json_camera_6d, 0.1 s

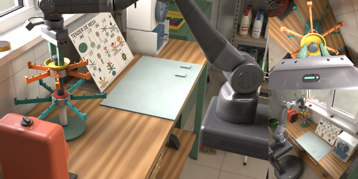R -273 -105 1330, -1 88 48, -64 -38 67, 42. Base. Camera 859, 1 -87 -49
{"arm": {"position": [-0.273, -0.105, 1.330], "rotation": [-0.770, 0.305, -0.561, -0.639, -0.376, 0.672], "gripper": 0.042}, "base": [0.000, 0.000, 0.000]}

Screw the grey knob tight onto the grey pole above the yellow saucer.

{"arm": {"position": [-0.273, -0.105, 1.330], "rotation": [-0.769, 0.306, -0.561, -0.639, -0.375, 0.672], "gripper": 0.002}, "base": [0.000, 0.000, 0.000]}
